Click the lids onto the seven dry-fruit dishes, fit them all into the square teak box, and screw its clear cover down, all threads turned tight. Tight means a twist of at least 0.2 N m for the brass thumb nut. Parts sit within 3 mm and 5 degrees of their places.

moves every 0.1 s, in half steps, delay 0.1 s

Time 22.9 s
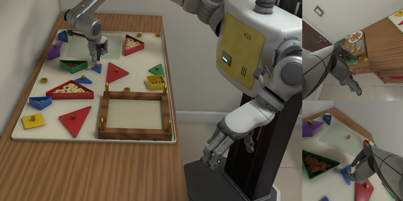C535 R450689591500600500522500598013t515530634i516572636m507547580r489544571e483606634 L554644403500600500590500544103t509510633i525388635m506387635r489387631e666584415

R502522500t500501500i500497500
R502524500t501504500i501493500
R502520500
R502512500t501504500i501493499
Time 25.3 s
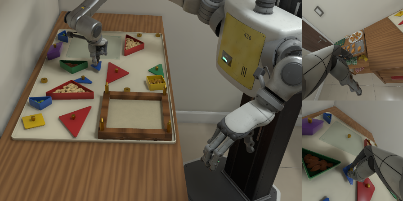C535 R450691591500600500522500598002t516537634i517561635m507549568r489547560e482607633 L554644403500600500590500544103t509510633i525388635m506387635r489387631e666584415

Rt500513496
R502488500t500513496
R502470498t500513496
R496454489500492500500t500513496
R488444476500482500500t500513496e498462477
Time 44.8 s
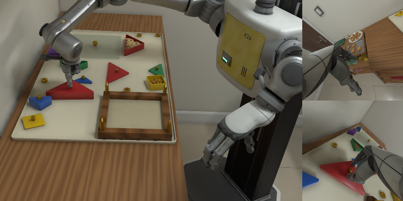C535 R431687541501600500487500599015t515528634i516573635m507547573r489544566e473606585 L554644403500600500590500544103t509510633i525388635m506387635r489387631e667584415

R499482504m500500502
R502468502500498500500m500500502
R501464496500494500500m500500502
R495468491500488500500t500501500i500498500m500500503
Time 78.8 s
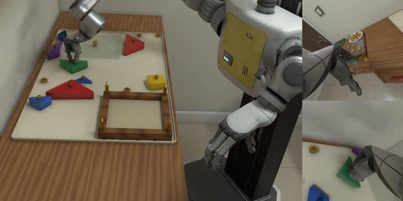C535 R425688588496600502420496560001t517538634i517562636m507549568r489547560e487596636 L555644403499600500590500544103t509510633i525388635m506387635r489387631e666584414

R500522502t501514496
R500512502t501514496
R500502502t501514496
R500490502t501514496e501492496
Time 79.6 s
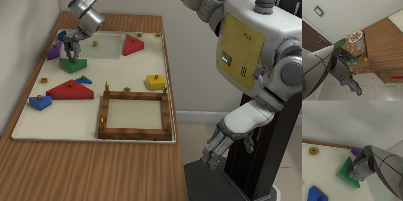C535 R425686588497600502420496560001t516538634i517562636m507549568r489547560e488594636 L554644403500600500590500544103t509510633i525388635m506387635r489387631e666584415

Rt501515495
Rt501515495
Rt501515495
Rt501515495
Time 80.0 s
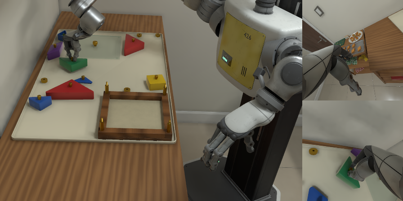C535 R425686588497600502420496560001t516538634i517562636m507549568r489547560e488594636 L554644403500600500590500544103t509510633i525388635m506387635r489387631e666583415

Rt501515495
R502504500t501515495
R502510500t501515495
R502512502t501515495
R500508502t501509497i501491497
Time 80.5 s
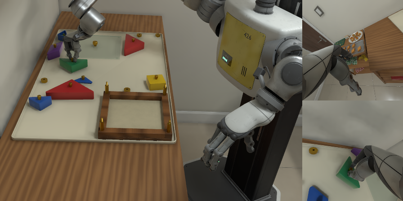C535 R425687588497600502420496560001t516538634i517562636m507549568r489547560e487594636 L554644403500600500590500544103t509510633i525388635m506387635r489387631e666583415

Rt500502500i500498500
R502496500t500499500i500501500
R502494500
R502494500t500499499i500501499
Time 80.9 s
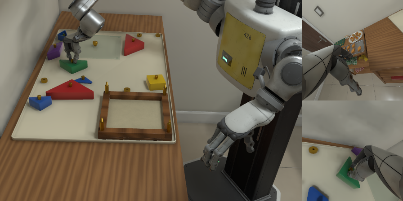C535 R425688588497600502420496560003t516536635i517563636m507549568r489547560e487595636 L554644403500600500590500544103t509510633i525388635m506387635r489387631e666583415

R502494500
R502494500t499496500i499504500
Rt499493500i499508500m500500503r500498504
Rt498491500i499510500m500498507r500499505
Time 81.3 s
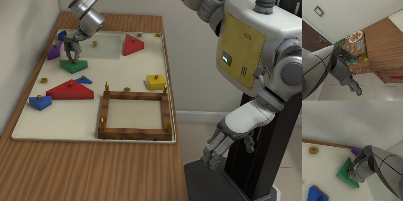C535 R425687588497600502420496560006t516535634i517565636m507549568r489547560e487594636 L554644403500600500590500544103t509510633i525388635m506387635r489387631e666583415

Rt499495500m500497507r500499506
Rm500499506r500499506
R502492502i500501500m500501504r500499505
R502476502m500501504r500498504
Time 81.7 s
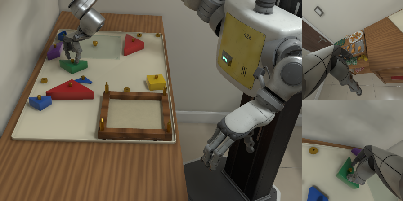C535 R425687588497600502420496560017t515527634i516574636m507546576r489545567e487594636 L554644403500600500590500544103t509510633i525388635m506387635r489387631e666583415

R502466500500502500500
R504466499500506500500
R505472495500512502500t500502500i500497500m500500501r500500501
R507478493500522502500t500504499i500495499r499500500
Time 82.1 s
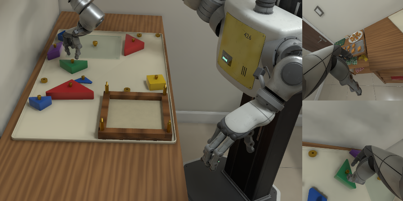C535 R425681588497600502422496562017t515527634i516575636m507547579r489543571e489592637 L554644403500600500590500544103t509510633i525388635m506387635r489387631e666583415

R508484489498530500500t500501500i500499500r500500501
R508488487498534500500t500501500i500498500
R510492487500536500500t500505499i501494499m500500499r500500499
R512496488500536500500t500501500i500499500m499500501r500500499
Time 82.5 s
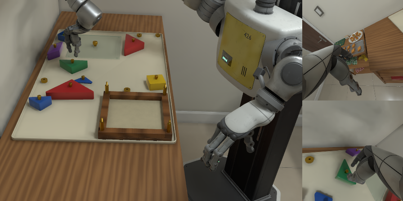C535 R426677586496600502436496577014t515529634i516572635m507547580r489543572e486591632 L554644403500600500590500544103t509510633i525388635m506387635r489387631e666583415

R510498486498536500500t500499500r500500499
R510498486498536500500r500500501
R510498487498538500500
R510498487500538500500e484506461
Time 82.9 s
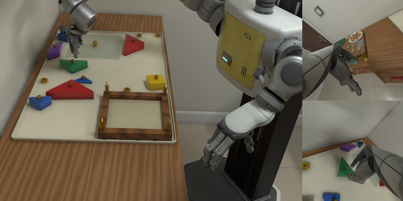C535 R428677583497600502460497591013t515530634i517571635m506547581r489543571e483593625 L554644403500600500590500544103t509510633i525388635m506387635r489387631e666583415

R510498487500536500500e486504461
R510498487498536500500
R510498487498536500500
R510500487498536498500
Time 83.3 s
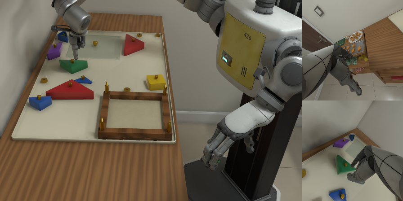C535 R430677580497600501487498599013t515529634i517571635m506547581r489543572e480594618 L554644403500600500590500544103t509510633i525388635m506387635r489387631e666584415

R510500489498536498500
R510498487498536500500
R510498487500536500500
R510500487500536500500
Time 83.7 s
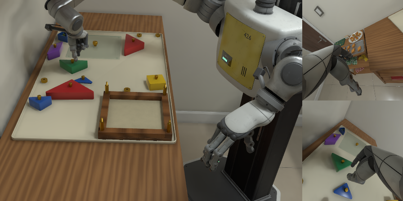C535 R432677576498600501515499599013t515529634i517571635m506547581r489543572e478597613 L554644403500600500590500544103t509510633i525388635m506387635r489387631e666583415

R510500487498536500500e494504475
R510498487498536500500e495498471
R510498487498538500500
R510498489498538500500
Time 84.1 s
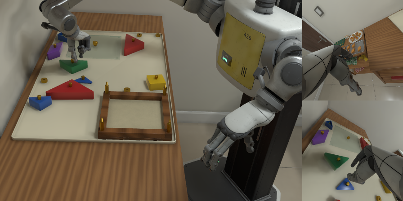C535 R434677573499600501542500591013t515529634i517571635m506547581r489543572e476598609 L554644403500600500590500544103t509510633i525388635m506387635r489387631e666583415

R510500489500536500500
R510500487500536500500
R510502487498536500500
R510506489498536500500
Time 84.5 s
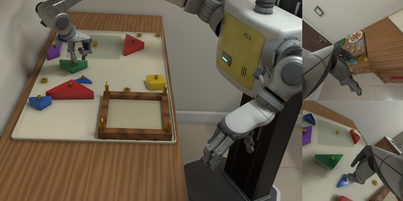C535 R436677570499600501566500575013t515529634i517571635m506547581r489543572e475601607 L554644403500600500590500544103t509510633i525388635m506387635r489387631e666583415

R510510489498536498500
R510516487498536498500
R510524487498534500500
R510534491498528500500
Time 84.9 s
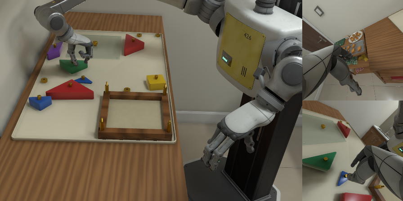C535 R438679567500600501584500554013t515529634i517571635m506547581r489543572e474606607 L554644403500600500590500544103t509510633i525388635m506387635r489387631e666583415

R507540495498520500500
R504536499500510500500
R502526500500504500500
hold
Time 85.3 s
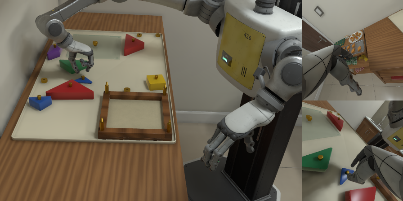C535 R439687565500600501592499540013t515529634i517571635m506547581r489543572e474611607 L554644403500600500590500544103t509510633i525388635m506387635r489387631e666583415

hold
R502498502
hold
R502502502
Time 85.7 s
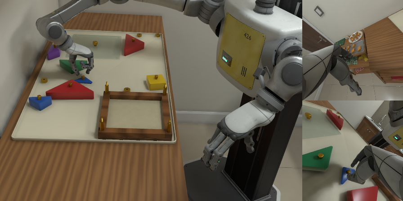C535 R439689565500600500592500539013t515529634i517571635m506547581r489543572e473613607 L554644403500600500590500544103t509510633i525388635m506387635r489387631e666583415

R504512501
R504520501t501502500i500497500
R504522501t501504500i500495500
R504518501i500495500
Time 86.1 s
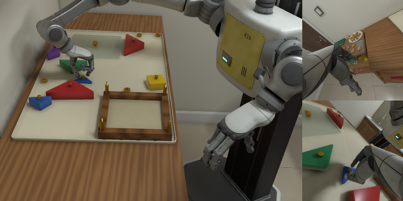C535 R439692565500600500592499539012t515530634i517570636m506547581r489543572e473614606 L554644403500600500590500544103t509510633i525388635m506387635r489387631e666583415

Rt500503501i500495500
Rt500503501i500495500
R502498502t500503500i500495500
Rt501506500i501494500
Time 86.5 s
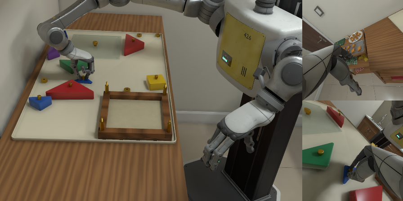C535 R440694565500600500592499539005t516534635i517563636m506547581r489543572e473615606 L554644403500600500590500544103t509510633i525388635m506387635r489387631e666583415

Rt500502500i500497500
R502496502t501506498i501494498m500500499r500500499
R502492502t501512496i502489495m501500496r500500497
R502488500t502516495i503486494
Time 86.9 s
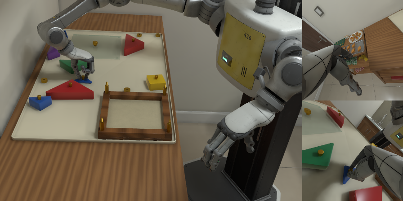C535 R440694565500600500592499539002t516535635i517561636m506547580r489543571e473615606 L554644403500600500590500544103t509510633i525388635m506387635r489387631e666583415

R502482500t501515495m500500496r500500497
R502482502t501515495i502486495m500500497r500500497
R502490502t501515495m500500497r500500497
Rt501514496m500500497r500500497
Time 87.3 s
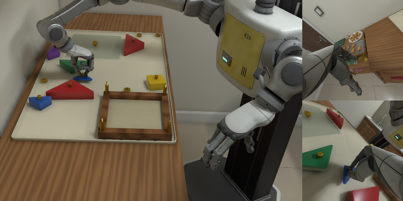C535 R440691565500600500592500539001t516537634i518561635m507547575r489544567e473614607 L554644403500600500590500544103t509510633i525388635m506387635r489387631e666583415

Rt501514496m500500497r500501497
Rt501514496m500500497r500501497
R502490502t501515496m500500497r500501497e501490494
R501474504500498500500t501515495m500500497r500501497
